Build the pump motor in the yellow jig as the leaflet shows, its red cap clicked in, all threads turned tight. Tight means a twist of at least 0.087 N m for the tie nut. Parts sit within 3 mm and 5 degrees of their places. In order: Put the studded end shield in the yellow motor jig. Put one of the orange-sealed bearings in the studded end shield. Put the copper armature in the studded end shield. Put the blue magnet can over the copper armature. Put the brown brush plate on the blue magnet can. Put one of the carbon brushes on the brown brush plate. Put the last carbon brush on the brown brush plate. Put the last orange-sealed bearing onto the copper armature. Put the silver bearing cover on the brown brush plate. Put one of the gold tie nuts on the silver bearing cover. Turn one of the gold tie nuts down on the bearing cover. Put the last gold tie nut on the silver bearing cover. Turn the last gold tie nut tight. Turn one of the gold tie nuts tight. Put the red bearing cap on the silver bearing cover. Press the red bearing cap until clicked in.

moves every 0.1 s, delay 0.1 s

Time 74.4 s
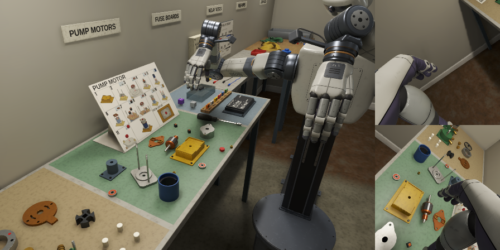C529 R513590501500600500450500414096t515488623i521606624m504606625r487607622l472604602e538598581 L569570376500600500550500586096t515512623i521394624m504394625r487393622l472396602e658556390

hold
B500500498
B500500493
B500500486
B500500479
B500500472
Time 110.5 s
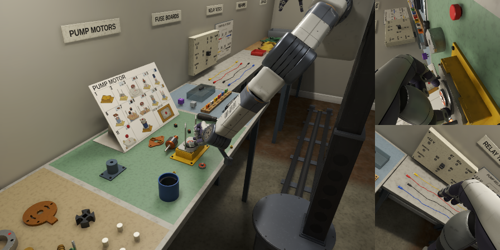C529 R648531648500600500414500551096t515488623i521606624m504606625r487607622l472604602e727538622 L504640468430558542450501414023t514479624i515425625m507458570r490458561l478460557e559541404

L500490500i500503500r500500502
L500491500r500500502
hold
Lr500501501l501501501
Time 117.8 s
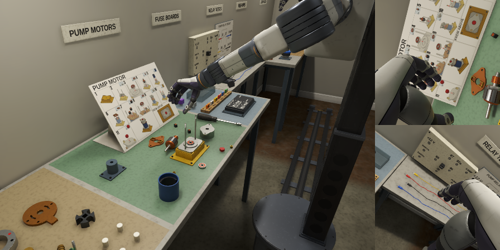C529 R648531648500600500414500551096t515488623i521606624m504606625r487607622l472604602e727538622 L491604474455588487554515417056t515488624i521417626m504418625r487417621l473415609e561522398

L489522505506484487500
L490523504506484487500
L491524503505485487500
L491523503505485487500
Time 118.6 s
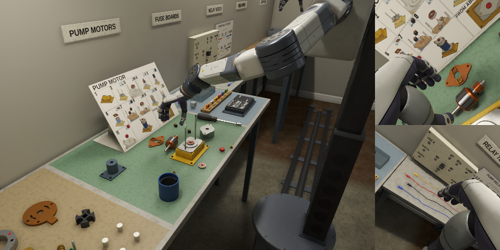C529 R648531648500600500414500551096t515488623i521606624m504606625r487607622l472604602e727538622 L485621477493599490585501447056t515488624i521417626m504418625r487417621l473415609e554540408

L492526503503486487500
L494527502502489489500
L497528501501493494500
L499522501
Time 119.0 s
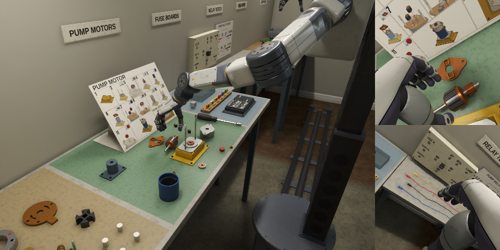C529 R648531648500600500414500551096t515488623i521606624m504606625r487607622l472604602e727538622 L483631478512599495592487463056t515488624i521417626m504418625r487417621l473415609e551548414

L500512500
L500503500
hold
hold
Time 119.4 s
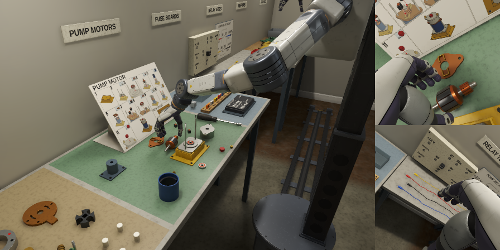C529 R648531648500600500414500551096t515488623i521606624m504606625r487607622l472604602e727538622 L482637479513599495593486465056t515488624i521417626m504418625r487417621l473415609e551551417

L500508500
L500515500
L500522500
L500521500
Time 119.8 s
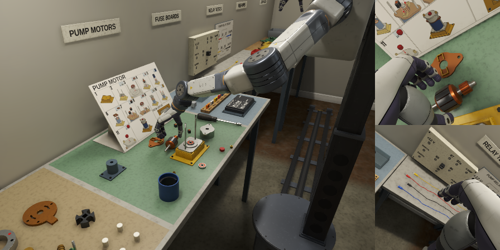C529 R648531648500600500414500551096t515488623i521606624m504606625r487607622l472604602e727538622 L483639478513599495593486466056t515488624i521417626m504418625r487417621l473415609e551553418

L500521500
L500518500
L500511500
hold
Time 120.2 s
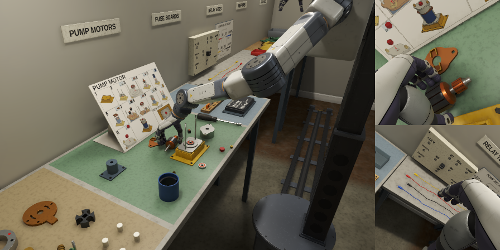C529 R648531648500600500414500551096t515488623i521606624m504606625r487607622l472604602e727538622 L482647478513599495593486465056t515488624i521417626m504418625r487417621l473415609e551557421

hold
hold
Lt500487500i500512500m500512500r500512500l500511500
hold
Lt500488500i500512500m500512500r500512500l500510500
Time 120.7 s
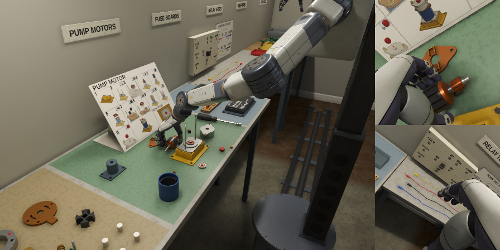C529 R648531648500600500414500551096t515488623i521606624m504606625r487607622l472604602e727538622 L482648478513599495593486465052t515487624i521419626m504420625r487419622l473417610e551557421

Lt500495499i500504499m500501499r500504500
Lt502478495i500511497m500504498
Lt503463487i500518494m500508496
L500498500t504459485i500522494m500511497
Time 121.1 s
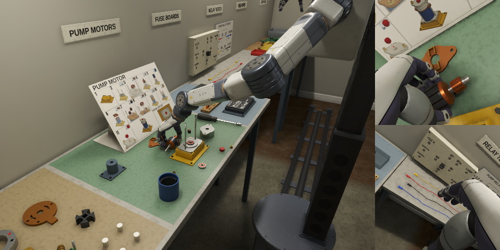C529 R648531648500600500414500551096t515488623i521606624m504606625r487607622l472604602e727538622 L482648478513599495593486465040t515480624i521425625m504425625r487429622l473427610e551557421

L500493500i499524493m500514496r501507498l500503500
L500487500i499525493
L499480501m500515496
L500480501t503461484
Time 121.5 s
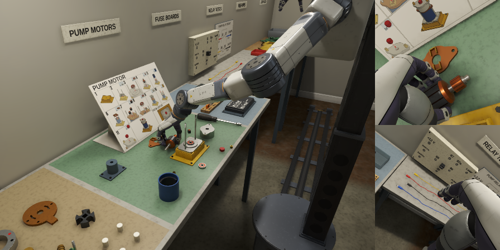C529 R647531648500600500414500551096t515488623i521606624m504606625r487607622l472604602e727538622 L483646478513599495593486465039t516479624i521425625m504425625r488431621l472430610e551557420

L500485500
hold
hold
hold
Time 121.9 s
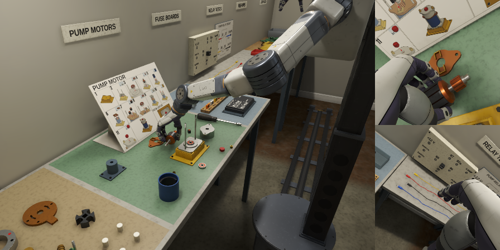C529 R648531648500600500414500551096t515488623i521606624m504606625r487607622l472604602e727538622 L483642478513599495593486465039t517479624i521425625m504425625r488431621l472430610e551554418

L500498503500505500500
L501497506500510500500
L502497510500515500500
L503498511500518500500t501461484r500504499e494495504
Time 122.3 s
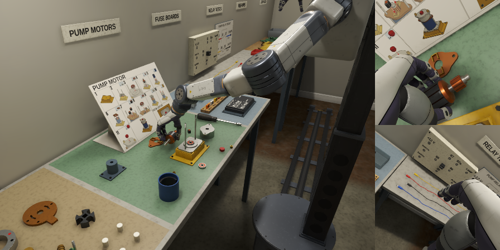C529 R647531648500600500414500551096t515488623i521606624m504606625r487607622l472604602e727538622 L482642480513599494590486458039t517479624i521425625m504425625r488431621l472430610e551554419

L503499512500520500500e493495505
L503497512501521500500
L503498513501521500500
L503498512500521500500
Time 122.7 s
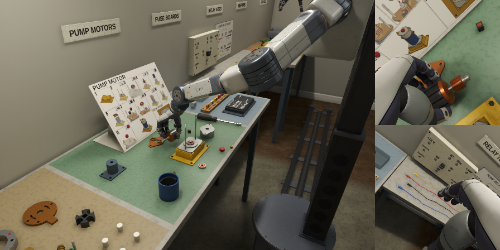C529 R647531648500600500414500551096t515488623i521606624m504606625r487607622l472604602e727538622 L484642484511599491576486436039t516479624i521425625m504425625r487431621l472430610e548553420

L503498512500521500500
L503498511500520500500
L504498512500521500500
L503498513500521501500
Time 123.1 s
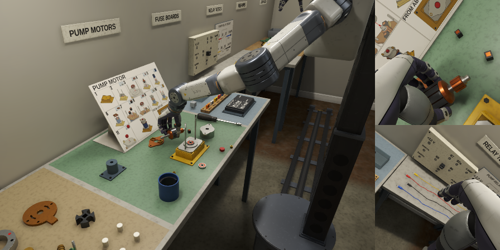C529 R647531648500600500414500551096t515488623i521606624m504606625r487607622l472604602e727538622 L484642488509599489556486419039t516479624i521425625m504425625r487431621l472430610e547553423

L503497512500521501500
L503498512500520500500
L504498512500521500500
L503498512500521500500
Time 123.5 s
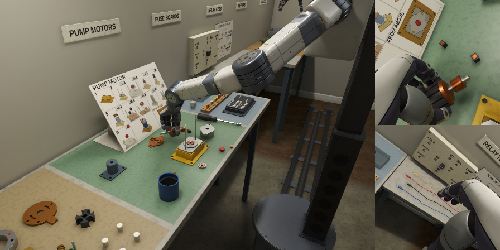C529 R647531648500600500414500551096t515488623i521606624m504606625r487607622l472604602e727538622 L485642493505599487533486407039t516479624i521425625m504425625r487431621l472430610e545556427

L503498511500521500500
L503499511500520500500t501461484
L504500511500520500500
L504501512500521500500
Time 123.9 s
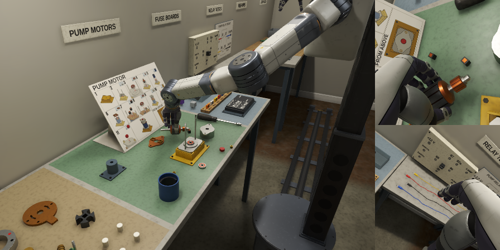C529 R647531648500600500414500551096t515488623i521606624m504606625r487607622l472604602e727538622 L486642497501599486506486401039t515479624i521425625m504425625r487431621l472430610e543558433

L503500511500520500500
L503502511500519500500
L502505509500516500500
L502509507500512500500
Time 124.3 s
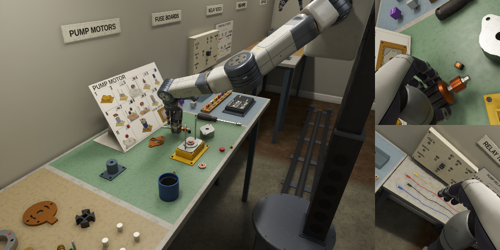C529 R647531648500600500414500551096t515488623i521606624m504606625r487607622l472604602e727538622 L487643501497599486481486403039t515479624i521425625m504425625r487431621l472430610e541560440

L502512503500507500500
L502511501e499504509
L501507500e499501505
Le499499502
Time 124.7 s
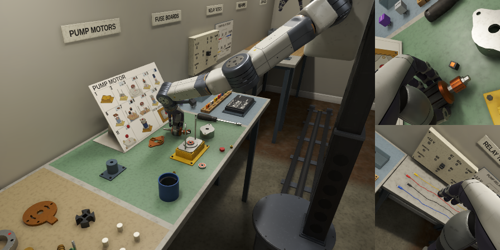C529 R647531648500600500414500551096t515488623i521606624m504606625r487607622l472604602e727538622 L488648502497599487472486405039t515479624i521425625m504425625r487431621l472430610e541563446

hold
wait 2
L500501499t500479495i500513498m501507498r501502500
Lt501500500i500501500m500501500r500501500
Lt500502500i500498500m500498500r500498500l500498500
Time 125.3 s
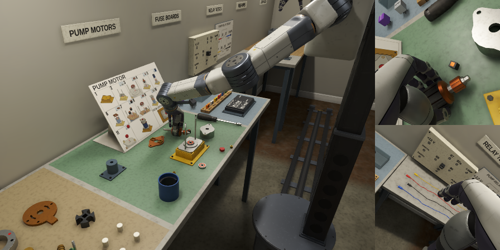C529 R648531648500600500414500551096t515488623i521606624m504606625r487607622l472604602e727538622 L488648502496599487473486405039t515479624i521425625m504425625r487431621l472430610e541563447

Lt500504500i500496500m499496500r500496500l500495500
Lt500511500i500490500m500490500r500488500l500485500
Lt500517499i500484499m500485499r500480500l501484500
Lt500512500i500491500m500492500r501485500
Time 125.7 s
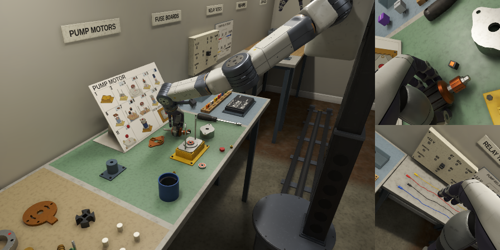C529 R648531648500600500414500551096t515488623i521606624m504606625r487607622l472604602e727538622 L488648502496599487473486405049t515484624i521420626m504420626r487426622l472424610e541563447

Lt500505500i500498500r501492500
Lt500499500m500502500l500497499
Lt500498500
L500493500
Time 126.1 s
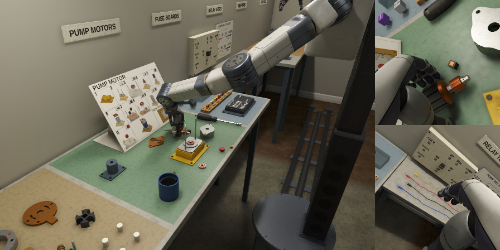C529 R648531648500600500414500551096t515488623i521606624m504606625r487607622l472604602e727538622 L488648502496599487473486405069t515495624i521412625m504412625r488412622l473412610e541563447

L500481500
L500471500
L500470500
L500477500500496500500
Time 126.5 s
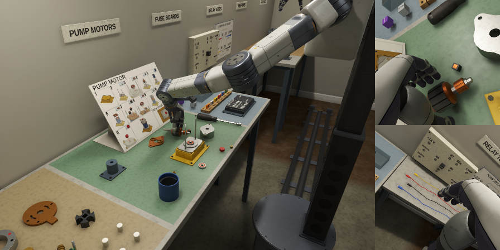C529 R648531648500600500414500551096t515488623i521606624m504606625r487607622l472604602e727538622 L488643502496599487473486405067t515494624i521413626m504412625r488412622l473410609e540560443

L499488500500489500500
L499497500500476500500e504494482
L499501500500462500500
L499500500500453500500
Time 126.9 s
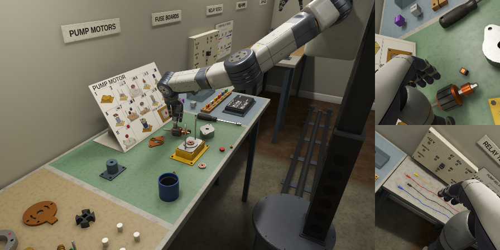C529 R648531648500600500414500551096t515488623i521606624m504606625r487607622l472604602e727538622 L488637502498599486486486402067t515494624i521413626m504412625r488412622l473410609e541557438

L500500500500452500500
L500500500501454500500
L500500500501456500500
L499500500501457500500
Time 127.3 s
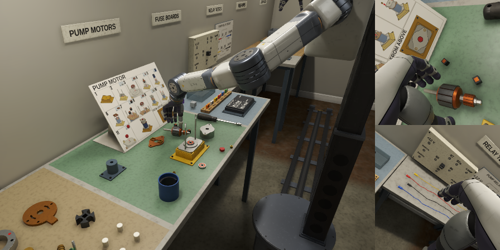C529 R648531648500600500414500551096t515488623i521606624m504606625r487607622l472604602e727538622 L488637502506599487544486411067t515494624i521413626m504412625r488412622l473410609e543555429

L499500500500456500500
L499500500500452500500
L499500500500448500500
L499500499500446500500
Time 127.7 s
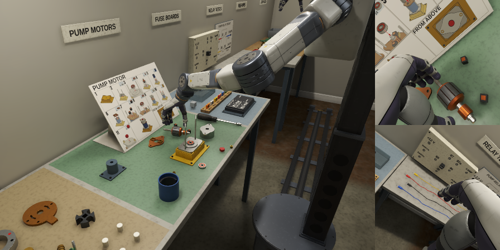C529 R648531648500600500414500551096t515488623i521606624m504606625r487607622l472604602e727538622 L488637502512599493585486449067t515494624i521413626m504412625r488412622l473410609e546557428

L499500499500445500500
L499500499500445500500
L500500499499444500500
L500500499499444499500
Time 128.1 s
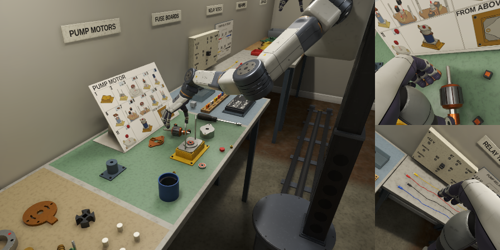C529 R648531648500600500414500551096t515488623i521606624m504606625r487607622l472604602e727538622 L488637502514599503598486516067t515494624i521413626m504412625r488412622l473410609e548565435

L501500499499444499500
L501501499500444499500e497514541
L502501499499449499500
L502501500499460499500
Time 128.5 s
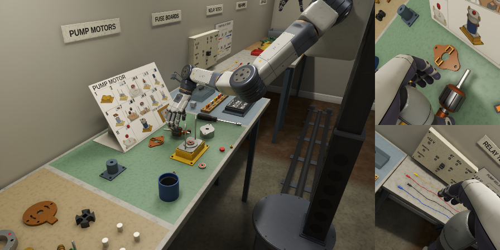C529 R648531648500600500414500551096t515488623i521606624m504606625r487607622l472604602e727538622 L487637502508599512563486577067t515494624i521413626m504412625r488412622l473410609e548573449

L501500500499474499500
L501500500500488500500
L500500499500496500500
hold
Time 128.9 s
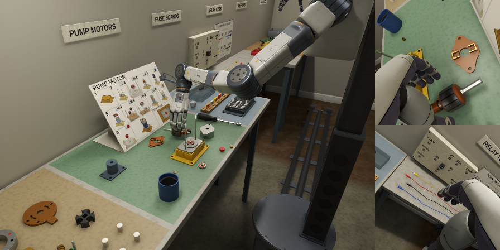C529 R648531648500600500414500551096t515488623i521606624m504606625r487607622l472604602e727538622 L488637502504599513528486595067t515494624i521413626m504412625r488412622l473410609e547575458

L500500500
hold
L502498501500500503500
L503496500500500508500
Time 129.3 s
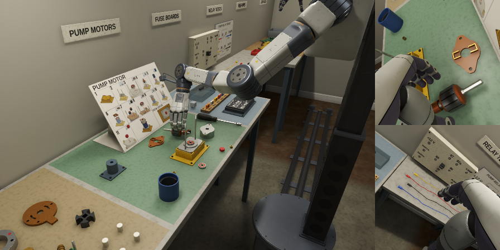C529 R648531648500600500414500551096t515488623i521606624m504606625r487607622l472604602e727538622 L488637502504599513527486595067t515494624i521413626m504412625r488412622l473410609e547575458

L506493499500499514500
L508491498500499519500
L509490499500499521500
L509491500500499521500
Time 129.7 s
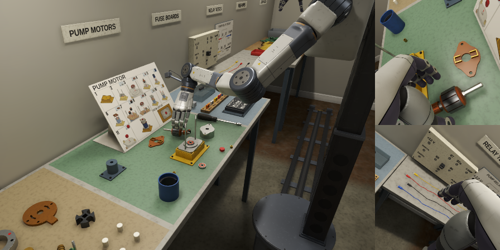C529 R648531648500600500414500551096t515488623i521606624m504606625r487607622l472604602e727538622 L489634502488598513528490595067t515494624i521413626m504412625r488412622l473410609e550577453

L508493500500498521500e510504486
L507497500500498520500
L503506500500499516500
L498516501
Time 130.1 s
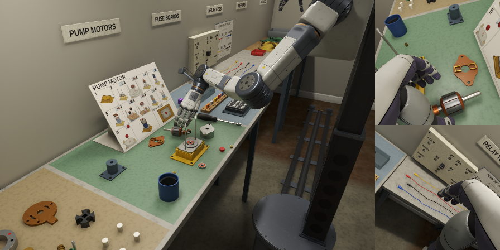C529 R648531648500600500414500551096t515488623i521606624m504606625r487607622l472604602e727538622 L491631502462591513528498596067t515494624i521413626m504412625r488412622l473410609e554578447

L496518501
L497510501
hold
hold
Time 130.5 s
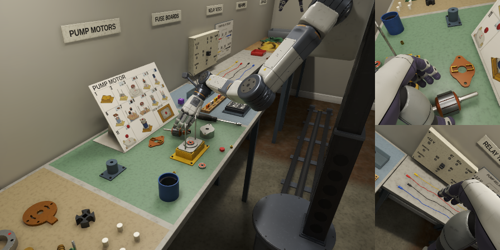C529 R648531648500600500414500551096t515488623i521606624m504606625r487607622l472604602e727538622 L490636502455588513528500596067t515494624i521413626m504412625r488412622l473410609e556580448

hold
L498507500
L496515501
L494521502
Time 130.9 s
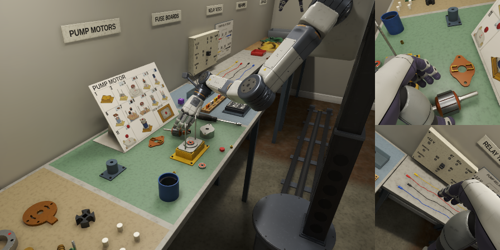C529 R648531648500600500414500551096t515488623i521606624m504606625r487607622l472604602e727538622 L490637502455588513528500596067t515494624i521413626m504412625r488412622l473410609e556581449

L494522501500501501500
L494520501
L496518500
L497510501
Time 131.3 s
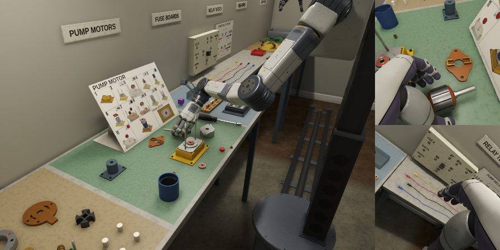C529 R648531648500600500414500551096t515488623i521606624m504606625r487607622l472604602e727538622 L488645503455588513529500596067t515494624i521413626m504412625r488412622l473410609e557582452

hold
hold
hold
Lt500493500i500505500m500506500r500506500l500506500
Lt500487500i500511500m500512500r500512500l500513500
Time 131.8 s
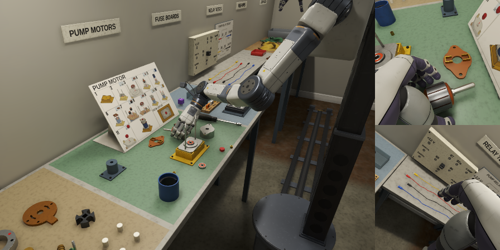C529 R648531648500600500414500551096t515488623i521606624m504606625r487607622l472604602e727538622 L487647503455588514529500596067t515494624i521413626m504412625r488412622l473410609e557583454

Li500511500m500512500r500512500l500512500
Lt500489500i500512500m500512500r500512500l500512500
Lt500491500i500512500m500512500r500512500l500511500
Lt501494499i500504499m500501499r500505500l500503500
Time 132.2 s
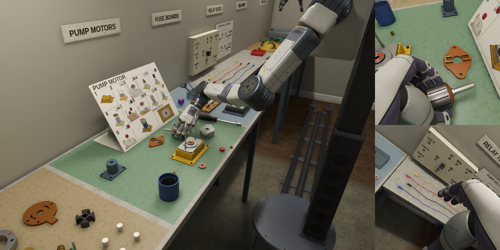C529 R648531648500600500414500551096t515488623i521606624m504606625r487607622l472604602e727538622 L487647503455588514529500596043t515482624i521424626m504425625r488424622l473424609e557583453

Lt502475494i499512497m500504498
Lt505457484i499520494m501508496l500497500
L500500500t505455481i499524493m501512496
L500497499t505454480i499528491m501516495r500503500l500502500
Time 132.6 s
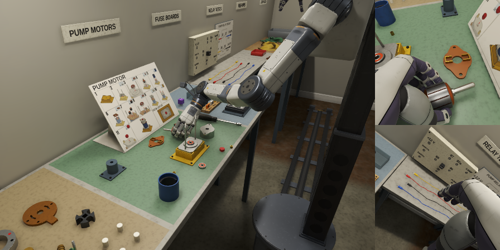C529 R648531648500600500414500551096t515488623i521606624m504606625r487607622l472604602e727538622 L487647503455588514529500596040t515480624i521425625m504425625r488429622l473427609e557583454

L500494499i499529491m500517495r500508498l500504500e496496496
L499489499
L499484501r501509498
L501482500
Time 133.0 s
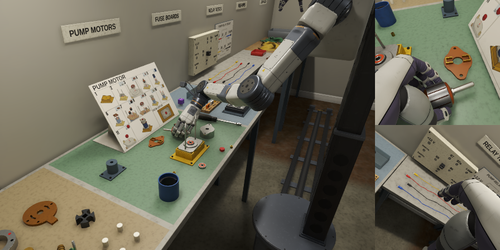C529 R647531648500600500414500551096t515488623i521606624m504606625r487607622l472604602e727538622 L487646503455588514529500596039t515479624i520425625m503426625r487431622l473430609e556582453

L502481500
L501486499
hold
hold
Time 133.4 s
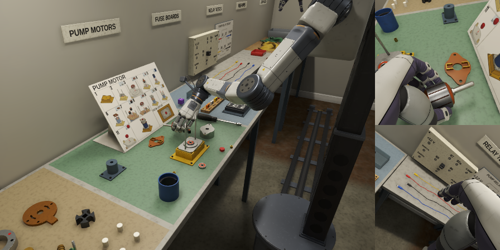C529 R648531648500600500414500551096t515488623i521606624m504606625r487607622l472604602e727538622 L487640503455588514529500596039t516479624i520425625m503426625r487432622l473431609e555581451

hold
L501498501t503454480
hold
hold
